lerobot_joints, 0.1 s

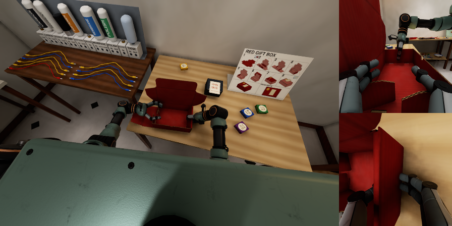R joints -2 -6 98 21 -85 88, 451 -99 27, 20 46 -87, 7 -89 -45, 20, tips 0 -22 144, 12 15 146, -12 15 145. L joints 14 12 53 97 -94 -28, 458 114 87, 3 -100 -6, -100 -3 -9, 69, tips 0 44 146, 12 -44 147, -12 -42 147. Torso joints 756. Base. Camera 112 7 739, 46 6 -89, 12 -99 0
{"right_j1.pos": -1.9, "right_j2.pos": -6.0, "right_j3.pos": 98.1, "right_j4.pos": 21.3, "right_j5.pos": -84.6, "right_j6.pos": 88.2, "right_grip.pos": 16, "right_thumb_x.pos": 0.0, "right_thumb_y.pos": -22.1, "right_thumb_z.pos": 144.2, "right_index_x.pos": 11.5, "right_index_y.pos": 15.4, "right_index_z.pos": 145.9, "right_middle_x.pos": -11.5, "right_middle_y.pos": 15.3, "right_middle_z.pos": 145.5, "left_j1.pos": 13.7, "left_j2.pos": 11.9, "left_j3.pos": 53.0, "left_j4.pos": 97.0, "left_j5.pos": -94.0, "left_j6.pos": -28.0, "left_grip.pos": 55, "left_thumb_x.pos": 0.0, "left_thumb_y.pos": 43.7, "left_thumb_z.pos": 145.5, "left_index_x.pos": 11.5, "left_index_y.pos": -43.6, "left_index_z.pos": 146.8, "left_middle_x.pos": -11.5, "left_middle_y.pos": -42.0, "left_middle_z.pos": 146.9, "t1.pos": 756.4, "forward.pos": 0.0, "left.pos": 0.0, "turn_left.pos": 0.0}

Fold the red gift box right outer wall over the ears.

{"right_j1.pos": -1.9, "right_j2.pos": -6.6, "right_j3.pos": 98.3, "right_j4.pos": 20.7, "right_j5.pos": -84.8, "right_j6.pos": 88.2, "right_grip.pos": 4, "right_thumb_x.pos": 0.0, "right_thumb_y.pos": 0.9, "right_thumb_z.pos": 134.2, "right_index_x.pos": 11.5, "right_index_y.pos": -4.6, "right_index_z.pos": 136.9, "right_middle_x.pos": -11.5, "right_middle_y.pos": -3.7, "right_middle_z.pos": 137.5, "left_j1.pos": 14.8, "left_j2.pos": 11.8, "left_j3.pos": 49.1, "left_j4.pos": 97.1, "left_j5.pos": -94.6, "left_j6.pos": -28.9, "left_grip.pos": 57, "left_thumb_x.pos": 0.0, "left_thumb_y.pos": 44.8, "left_thumb_z.pos": 145.4, "left_index_x.pos": 11.5, "left_index_y.pos": -43.7, "left_index_z.pos": 146.8, "left_middle_x.pos": -11.5, "left_middle_y.pos": -44.0, "left_middle_z.pos": 146.7, "t1.pos": 755.5, "forward.pos": 0.0, "left.pos": 0.0, "turn_left.pos": 0.0}
